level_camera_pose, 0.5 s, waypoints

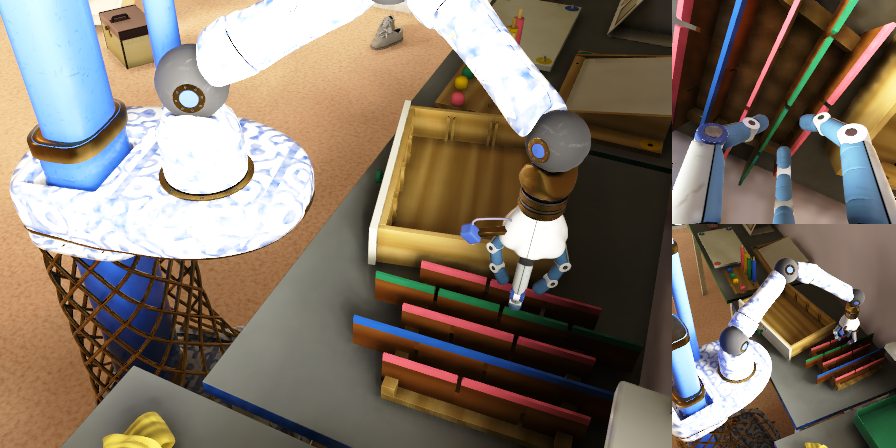R 264 676 656, 0 100 0, 38 0 92, 41, tips 0 -29 146, 25 14 146, -25 14 146. Base. Camera 791, 0 65 76, 100 0 0
R566669414500600500538500592041t500500500i500500500m500500500 B500500500

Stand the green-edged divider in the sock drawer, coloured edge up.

R567670414500600500538500592040t500502500i498499500m502499500
